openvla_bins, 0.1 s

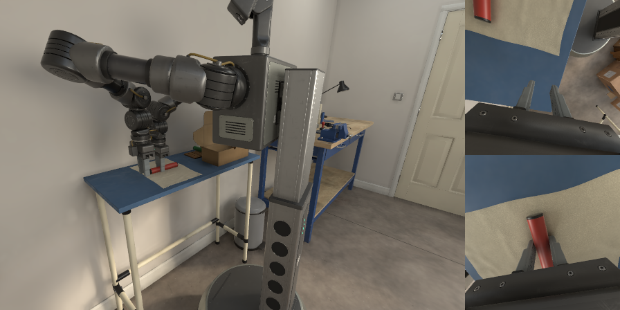R -359 66 1087, -3 95 31, -73 -23 64, 27. L -351 67 868, -3 95 31, 73 23 -64, 32. Base. Camera 431, 3 -95 -31

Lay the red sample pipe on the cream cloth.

128 128 128 128 128 128 98 128 128 128 128 128 128 74 128 128 128
